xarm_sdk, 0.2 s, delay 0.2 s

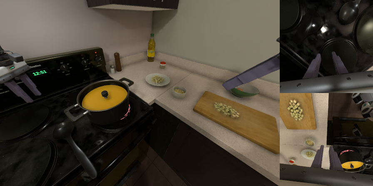R 408 -293 266, 38 29 -88, -61 80 0, 20. L 507 535 125, 0 0 -100, -100 -9 0, 42. Base. Head 0 39. Camera 156 0 433, 78 0 -63, 0 -100 0
right.set_servo_cartesian([408.1, -292.6, 266.2, 179.9, 28.4, -142.8])
right.set_gripper_position(134)
left.set_servo_cartesian([506.5, 534.8, 125.1, -179.8, 0.1, -84.8])
left.set_gripper_position(276)
base.move(0.0, 0.0, 0.0)
head.move(0.1, 39.1)

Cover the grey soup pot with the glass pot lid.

right.set_servo_cartesian([408.4, -291.6, 266.0, 180.0, 28.5, -142.8])
left.set_servo_cartesian([505.5, 535.8, 125.0, -179.9, 0.1, -84.8])
base.move(0.0, 0.0, 12.8)
